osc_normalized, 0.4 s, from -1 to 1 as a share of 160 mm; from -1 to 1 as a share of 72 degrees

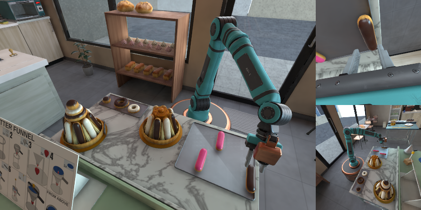R 678 346 854, 50 0 -87, 2 100 1, 42. Camera 1161 155 1444, -70 -35 -62, -44 90 0

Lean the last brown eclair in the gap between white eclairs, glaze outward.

[0.018, 0.010, -0.048, -0.001, -0.002, 0.007, 0.23]
